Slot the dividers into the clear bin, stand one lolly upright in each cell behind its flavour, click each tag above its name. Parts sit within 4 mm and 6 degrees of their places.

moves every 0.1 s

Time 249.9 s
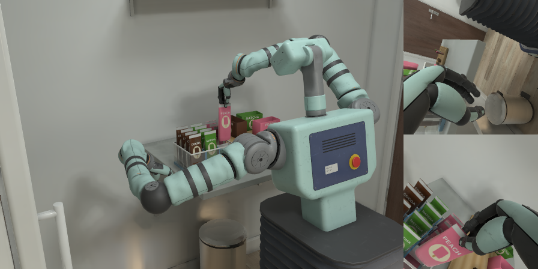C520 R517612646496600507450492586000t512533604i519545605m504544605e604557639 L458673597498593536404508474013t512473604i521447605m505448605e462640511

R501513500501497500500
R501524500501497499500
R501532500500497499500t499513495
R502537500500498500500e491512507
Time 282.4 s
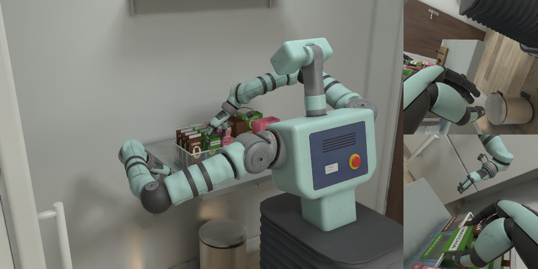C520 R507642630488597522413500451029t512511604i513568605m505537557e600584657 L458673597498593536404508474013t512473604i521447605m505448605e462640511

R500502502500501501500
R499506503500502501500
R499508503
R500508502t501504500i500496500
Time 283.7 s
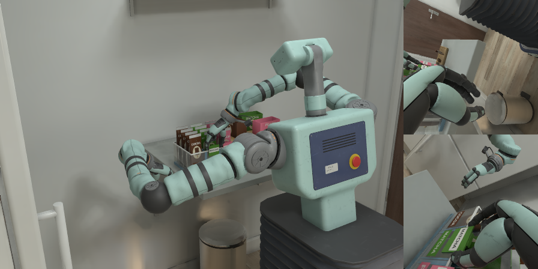C520 R506650632487597522412499452031t512510604i513569605m505537557e598589658 L458673597498593536404508474013t512473604i521447605m505448605e462640511

Rt500498500i500502500
Rt500497500i500503500
Rt500496500i500504500
Rm500500502
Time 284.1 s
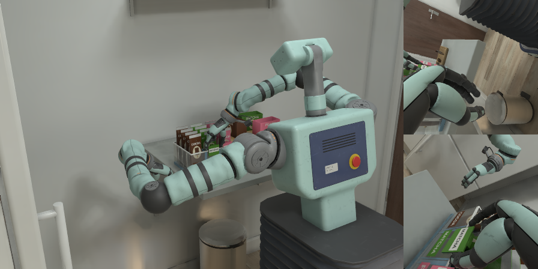C520 R506650632487597522412499452036t512507604i513573605m505537557e598589658 L458673597498593536404508474013t512473604i521447605m505448605e462640511

Rm500500503
Rm500500504
Rt501499500
R502493500e501496499
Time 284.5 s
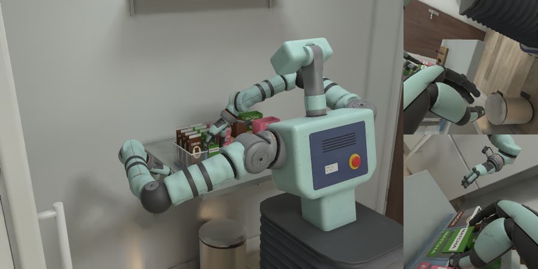C520 R506650632487597522412499452037t512506604i513574605m505537561e598589658 L458673597498593536404508474013t512473604i521447605m505448605e462640511

R502487499e499493497
R500486498
R497488498
R491493496m500500501
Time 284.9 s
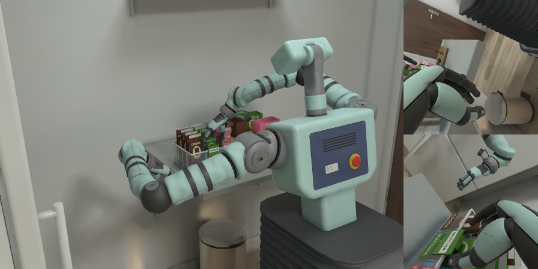C520 R505645631487597522412499452038t513505604i513574605m505537562e598586657 L458673597498593536404508474013t512473604i521447605m505448605e462640511

R486496494
R485499494
R487500495
R493500496
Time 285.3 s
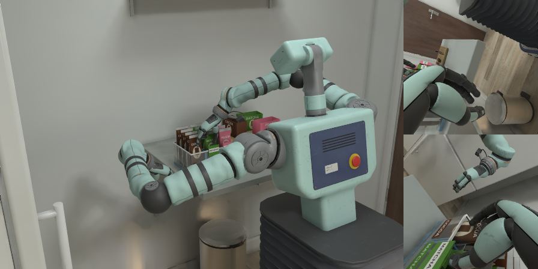C520 R498645629488597522412500452038t513505604i513574605m505537562e592587654 L458673597498593536404508474013t512473604i521447605m505448605e462640511

hold
hold
hold
hold
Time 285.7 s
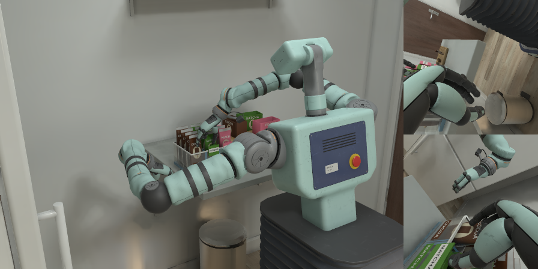C520 R498645629487597522412499452038t513505604i513574605m505537562e592587654 L458673597498593536404508474013t512473604i521447605m505448605e462640511

R501502500
R501505501
R501505500
R502505500
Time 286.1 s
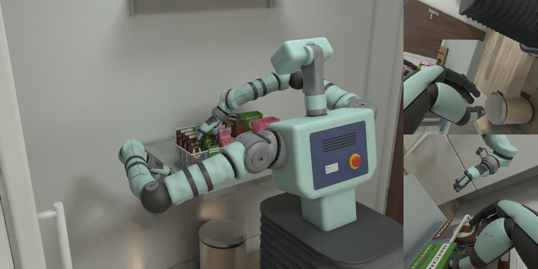C520 R498646629487597522412500453039t512504604i513574605m505537562e591588654 L458673596498593536404508474013t512473604i521447605m505448605e462640511

R501506500
R501507501
R501508502t502501501
R501510502t503502501
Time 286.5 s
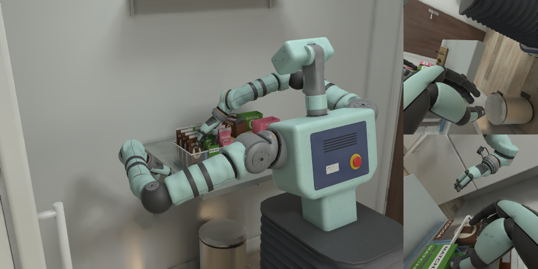C520 R498647628488597523412501453039t510504604i513574605m505537562e591588653 L458673596498593536404508474013t512473604i521447605m505448605e462640511

Rt504502501
hold
Rt506503501
Rt507503501
hold
R501505503t508503501
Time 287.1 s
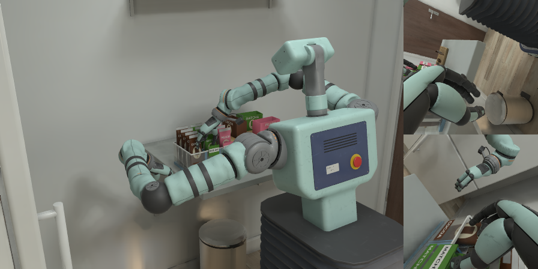C520 R498647628489597524412502453039t510504604i513574605m505537562e590588653 L458673596498593536404508474013t512473604i521447605m505448605e462640511

R501501503t508504502
R501497502t508503501
R503494500t507503501
R509492501
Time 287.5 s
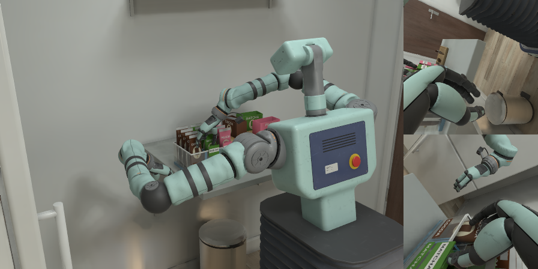C520 R498646629489597522412501453037t516506605i513574605m505537562e591588654 L458673597498593536404508474013t512473604i521447605m505448605e462640511

R515491503t500501500
R518495505t496498499e515496507
R518499506t495498499e513497506
R513504504t496498499
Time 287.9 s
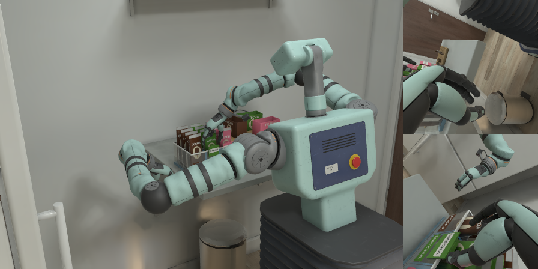C520 R504644631487597522412499452037t515506605i513574605m505537562e598586657 L458673597498593536404508474013t512473604i521447605m505448605e462640511

R508508502
R504511500
R502511499
R501507499
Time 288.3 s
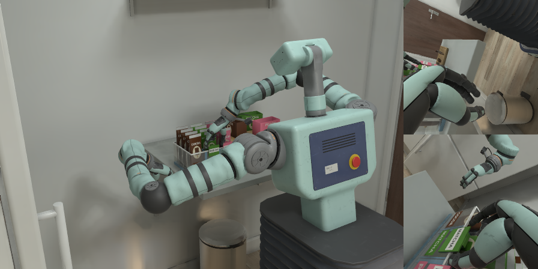C520 R506649632487597522412499452037t513505604i513574605m505537562e599587658 L458673597498593536404508474013t512473604i521447605m505448605e462640511

hold
R502499500
Rt500504500i500497500
Rt500506500i500495500
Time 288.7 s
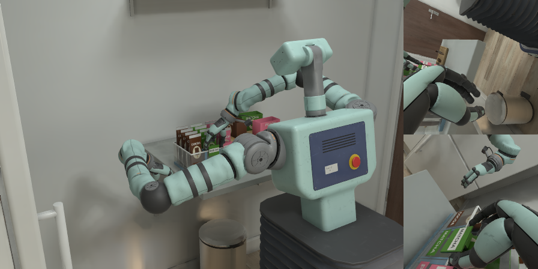C520 R506650632487597522412499452035t513507604i513572605m505537562e598588658 L458673597498593536404508474013t512473604i521447605m505448605e462640511

Ri500494500
Rt500505500i500495500
Rt500504500i500498500
Rt500502500i501496500m500500499
Rt500505500i501494500m500500497
hold
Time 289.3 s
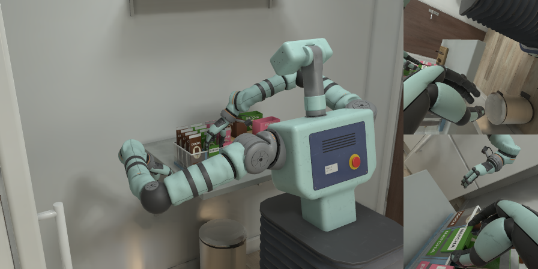C520 R506650632487597522412499452029t513511604i513568605m505537561e598588658 L458673597498593536404508474013t512473604i521447605m505448605e462640511

R501498499t500506500i500493500m500500497
R502497499m500500497
R502497500t500507499
Rm500500497
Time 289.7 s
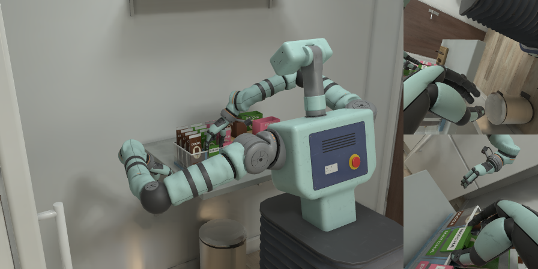C520 R506649632487597522412499452029t513512604i513568606m505537557e598588658 L458673597498593536404508474013t512473604i521447605m505448605e462640511

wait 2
R501499499
R501500499t500504500i500495500m500500499
Rt500502500i500498500m501500500
Rt500499500i500501500m500500501
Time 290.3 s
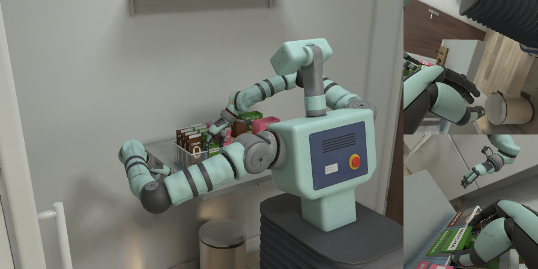C520 R506650632487597522412499452030t513510604i513569606m505537556e598588658 L458673597498593536404508474013t512473604i521447605m505448605e462640511

Ri500502500m500500501
Rt500498500i500502500
Rt500498500i500503500
Rt500496500i500504500
Rt500496500i500503500m500500501
Rm500500504
Rm500500505
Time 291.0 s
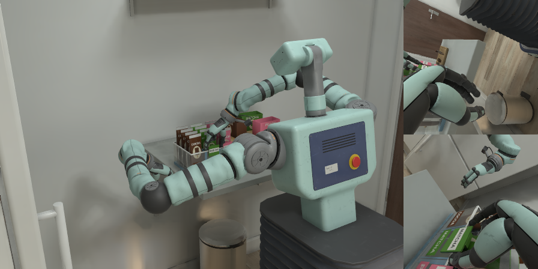C520 R506650632487597522412499452037t513506604i513573606m505537557e598588658 L458673597498593536404508474013t512473604i521447605m505448605e462640511

hold
Rm500500502
Rt500499500
hold
Rt500498500
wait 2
R503499500
Rt500498500
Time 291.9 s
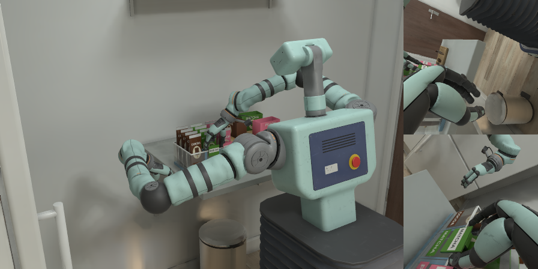C520 R506650632487597522412499452037t513506605i513573606m505537561e598588658 L458673597498593536404508474013t512473604i521447605m505448605e462640511

hold
Rt500497500
Rt500496500
hold
R502496499
R502491499t500495500
R502481500
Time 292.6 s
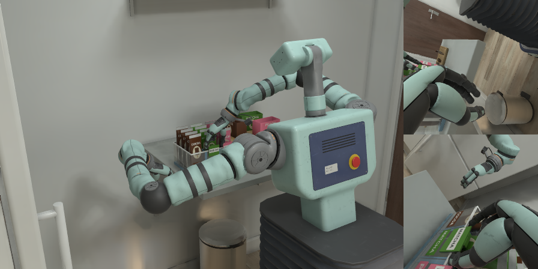C520 R506648632488597522412499453037t513505605i513573606m505537561e599587658 L458673597498593536404508474013t512473604i521447605m505448605e462640511

R502469500t500496499
R503464499t500500499
R505465500t500502500m500500501
R510472503t500503500
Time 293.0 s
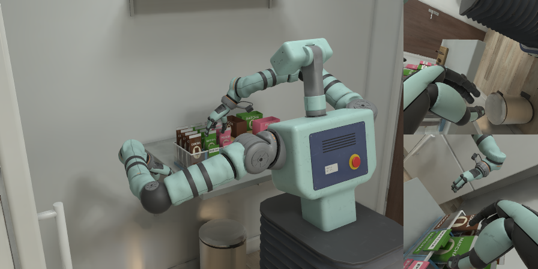C520 R507634632487597522412499453040t513503604i513573606m505537561e602581657 L458673597498593536404508474013t512473604i521447605m505448605e462640511

R517482506e514492502
R525490509e523495506
R532496511500499500500e529500509
R539499514e535503510
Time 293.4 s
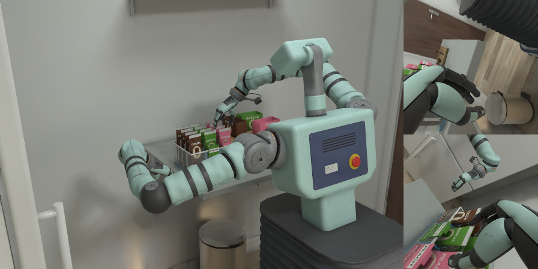C520 R517630637487597522412499452038t513505604i513573606m505537562e612579660 L458673597498593536404508474013t512473604i521447605m505448605e462640511

R544499517e542505510
R548498518500499499500e546507508
R550499518e547507504
R549500518500499499500
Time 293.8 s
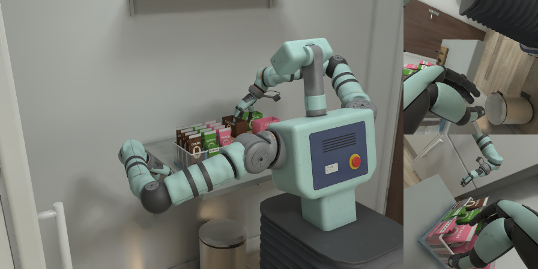C520 R537630645487597522413499451038t513505604i513573606m505537562e633581664 L458673597498593536404508474013t512473604i521447605m505448605e462640511

R549499518
R549500518500499499500
R549502518
R547508518500499500500
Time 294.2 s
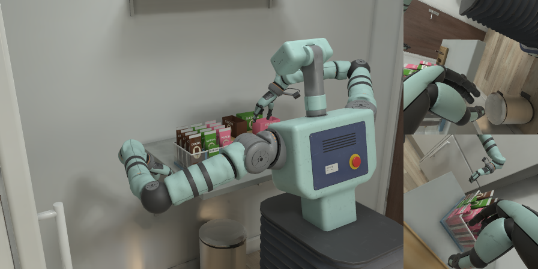C520 R557630654486597522413499450038t513505604i513573606m505537562e655586662 L458673597498593536404508474013t512473604i521447605m505448605e462640511

R545516517e539513486
R542524516500499499500e534513486
R538531514e527513487
R533536512
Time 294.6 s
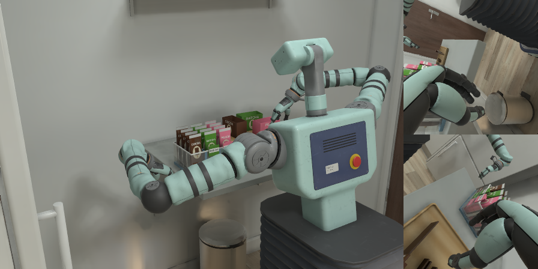C520 R575641662486597522414499449038t513505604i513573606m505537562e672592656 L458673597498593536404508474013t512473604i521447605m505448605e462640511

R529539511
R525536509500499499500
R520529507
R513518504
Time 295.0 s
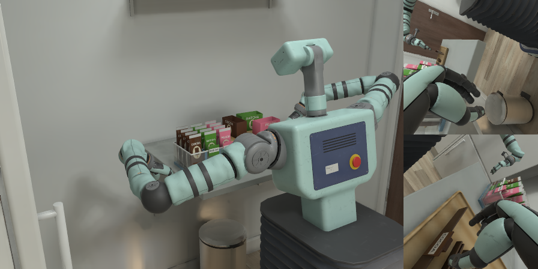C520 R586657667486597522415500448038t513505604i513573606m505537562e679597652 L458673597498593536404508474013t512473604i521447605m505448605e462640511

R506507501
hold
hold
hold
hold
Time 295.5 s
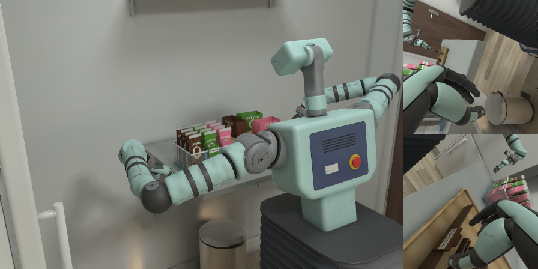C520 R587659668487597522415500448038t513505604i513573606m505537562e679597652 L458673597498593536404508474013t512473604i521447605m505448605e462640511

hold
R500498499
hold
R500499499
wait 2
R501505499
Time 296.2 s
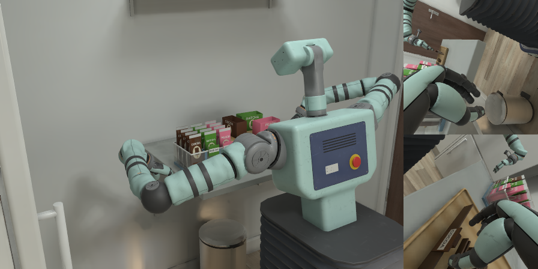C520 R587659667487597522415500448038t513505604i513573606m505537562e679597652 L458673597498593536404508474013t512473604i521447605m505448605e462640511

R501512499t500503500
R501514500t500505500i500498499
R500512500
R500506499t500505500i500496500
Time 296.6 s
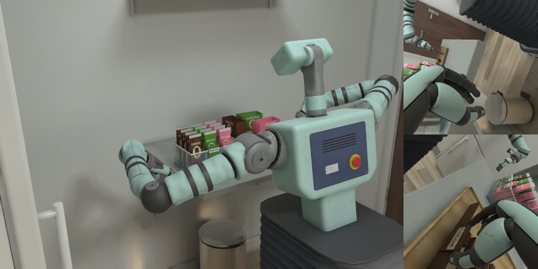C520 R587664668487597522415500448034t513508604i513572605m505537562e678600653 L458673597498593536404508474013t512473604i521447605m505448605e462640511

Rt500505500i500494500
hold
Rt500500501i500499500
Rt500503500i500497500m500500499
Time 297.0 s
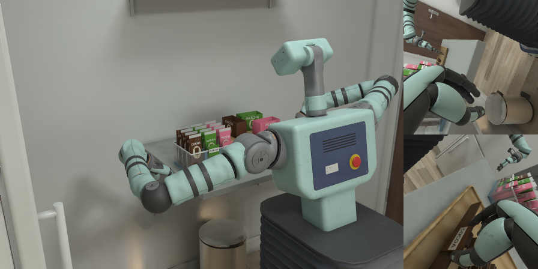C520 R587665667487597522415500448030t513510604i512569605m505537562e678600654 L458673597498593536404508474013t512473604i521447605m505448605e462640511

Rm500500497
R501498499t500505499i500496500
R501493499m500500497
R501487499i501495500m500500498
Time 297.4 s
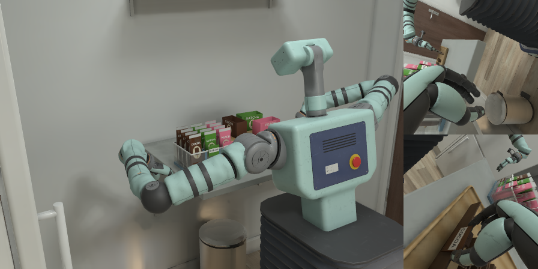C520 R587664667487597522415500448029t513511604i512569605m505537559e679600653 L458673597498593536404508474013t512473604i521447605m505448605e462640511

R500476499m500500498
R498466498
R493459496e498486498
R488454494e493484501
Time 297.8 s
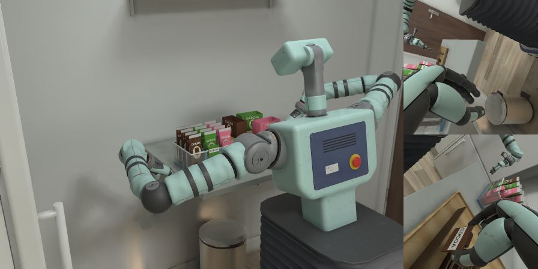C520 R586651667487597522415500448029t513511604i513568605m505537557e679595652 L458673597498593536404508474013t512473604i521447605m505448605e462640511

R481455491
R475459488
R467468485
R461477482500501501500
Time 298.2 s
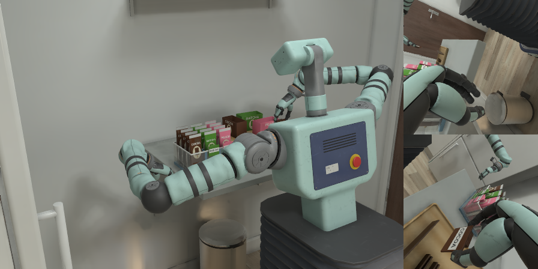C520 R574633661487597522415500448029t513511604i513568605m505537557e671589656 L458673597498593536404508474013t512473604i521447605m505448605e462640511

R458487480
R456494479
R455497479e454490515
R455499479500501501500e452489511
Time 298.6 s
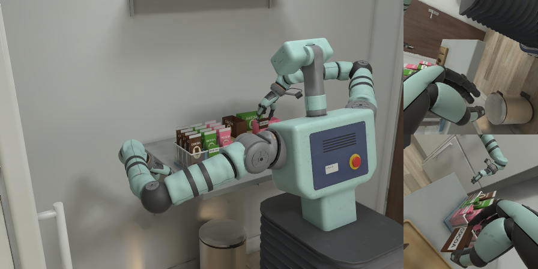C520 R555630652487597522414501449029t513511604i513568605m505537557e652585662 L458673597498593536404508474013t512473604i521447605m505448605e462640511

R455499479e452491508
R455499479e449494505
R455499480e449494501
R455500480500501501500e452495498
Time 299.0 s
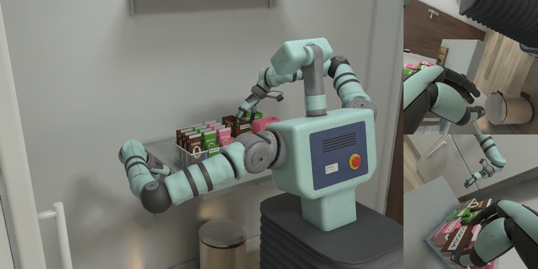C520 R534630642488597522414501450029t513511604i513568605m505537557e630581663 L458673597498593536404508474013t512473604i521447605m505448605e462640511

R456499480e451496494
R456499480e452498491
R456499480e451501488
R456500480e453504486
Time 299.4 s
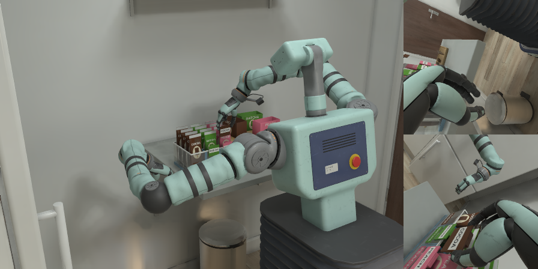C520 R514630633488597522413501450029t513511604i513568605m505537557e608579658 L458673597498593536404508474013t512473604i521447605m505448605e462640511

R459501482500501502500e457504484
R464505484t501505500i500496500
R471512487
R477518490
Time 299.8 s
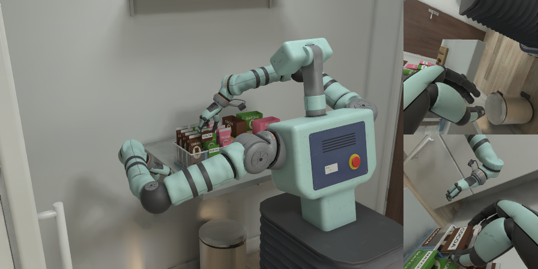C520 R498633624488597522413500451029t513511604i513569606m505537557e592581651 L458673597498593536404508474013t512473604i521447605m505448605e462640511

R485521493
R492520496
R497512498
hold
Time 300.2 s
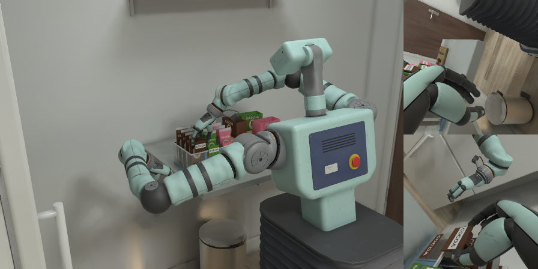C520 R493641622487597522413500451029t513512604i513569606m505537557e586586649 L458673597498593536404508474013t512473604i521447605m505448605e462640511

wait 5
R502498500
hold
R502499500
hold
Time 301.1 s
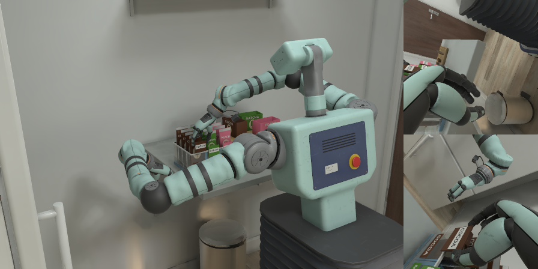C520 R493642622487597522413499451029t513512604i513569606m505537557e586586649 L458673597498593536404508474013t512473604i521447605m505448605e462640511

hold
R501502502
R500506504501499501500
R500507504
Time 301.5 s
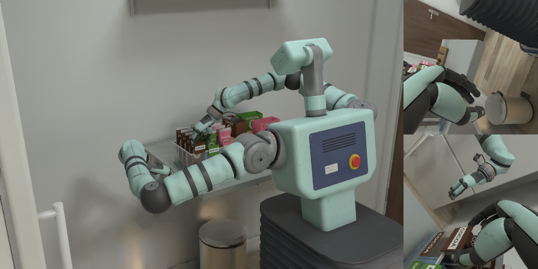C520 R492644624486596523413499450029t513512604i513569606m505537557e586588650 L458673597498593536404508474013t512473604i521447605m505448605e462640511

R501507502
R501508501
R501508500
R501507500
